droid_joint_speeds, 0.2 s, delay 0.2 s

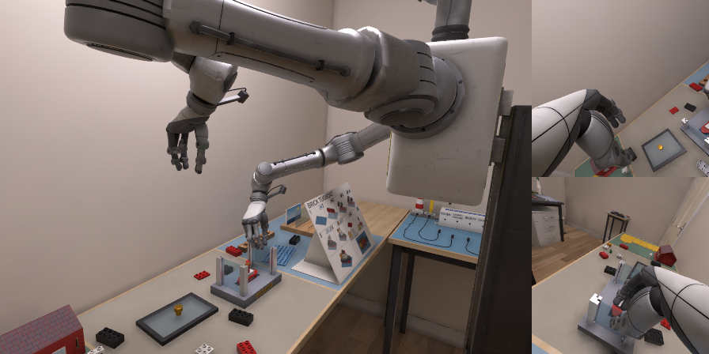R joints 52 38 -67 82 104 -61 -49, 559 -97 926, -29 0 -96, -4 100 1, 20, tips 16 34 134, 26 70 135, 7 70 135, -11 42 69. L joints 74 81 -63 123 -111 68 -121, 543 242 1249, 0 0 -100, -100 10 0, 47, tips 13 -19 134, 26 -82 136, 7 -83 136, -11 -43 71. Torso joints 924. Base. Camera -21 777 1387, 54 -82 -21, -83 -55 2

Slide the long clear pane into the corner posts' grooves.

[0.03, 0.02, -0.01, 0.02, 0.03, 0.00, 0.01, 0.81, 0.000, 0.000, 0.000, 0.000, 0.000, 0.000, 0.000, 0.000, 0.000, 0.000, 0.000, 0.007, 0.01, 0.00, 0.00, -0.01, 0.01, 0.01, -0.01, 0.54, 0.000, 0.000, 0.000, 0.000, 0.000, 0.000, 0.000, 0.000, 0.000, 0.000, 0.000, 0.000, -0.006, 0.000, 0.000, 0.00]
